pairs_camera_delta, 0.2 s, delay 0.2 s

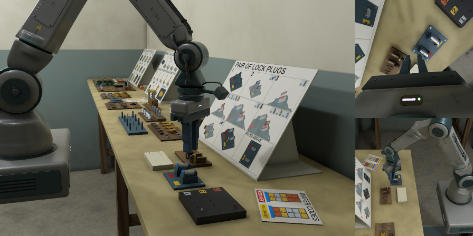R 33 71 883, 0 98 22, -57 18 -80, 18. Camera 331, 0 -98 -22

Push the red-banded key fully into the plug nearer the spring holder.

position x=-1 y=-8 z=+38 rotation rx=+0.0 ry=-17.5 rz=-3.9
